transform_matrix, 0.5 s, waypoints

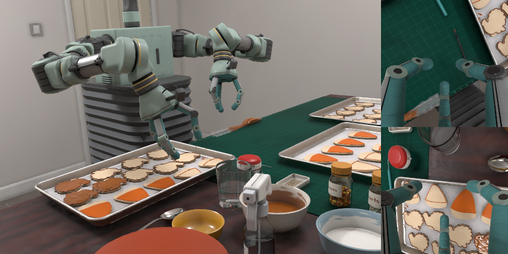R 641 -351 126, 29 29 -91, -41 -82 -39, 81, tips 0 -49 146, 42 24 147, -42 24 147. L 487 -2 139, 26 -29 -92, 0 -95 30, 44, tips 0 30 146, 26 -15 147, -26 -15 146. Camera 1287 -939 397, -69 67 -25, 71 71 -6
right matrix: 0.864 -0.410 0.293 0.641 -0.489 -0.822 0.291 -0.351 0.122 -0.395 -0.911 0.126; gripper: 0.081; thumb: 0.000 -0.049 0.146; index: 0.042 0.024 0.147; middle: -0.042 0.024 0.147
left matrix: 0.965 0.004 0.260 0.487 0.083 -0.953 -0.293 -0.002 0.247 0.304 -0.920 0.139; gripper: 0.044; thumb: 0.000 0.030 0.146; index: 0.026 -0.015 0.147; middle: -0.026 -0.015 0.146

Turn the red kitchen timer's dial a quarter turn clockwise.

right matrix: 0.788 -0.567 0.238 0.698 -0.615 -0.737 0.280 -0.224 0.016 -0.367 -0.930 0.129; gripper: 0.082; index: 0.043 0.025 0.147; middle: -0.043 0.024 0.147
left matrix: 0.966 0.004 0.257 0.472 0.068 -0.968 -0.242 0.070 0.248 0.252 -0.936 0.158; gripper: 0.045; index: 0.027 -0.015 0.147; middle: -0.027 -0.015 0.146
